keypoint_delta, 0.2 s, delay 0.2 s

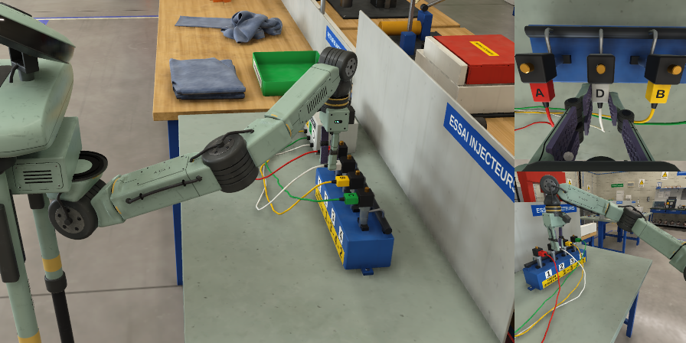R 191 712 1373, 0 100 0, 13 0 -99, 23. Base. Camera 889, 1 48 88, 100 -1 0

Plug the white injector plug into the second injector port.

R499500500499500510501500490 B500500500
